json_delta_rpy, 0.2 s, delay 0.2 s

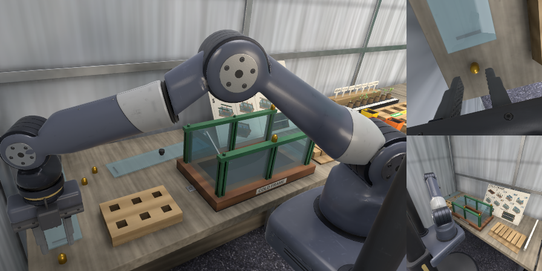R 306 589 56, 0 0 -100, 0 -100 0, 34. Base. Camera -154 569 504, 74 -49 -46, -53 -85 6

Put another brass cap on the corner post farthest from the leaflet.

{"arm": {"position": {"x": 0.2, "y": -0.5, "z": -8.8}}}
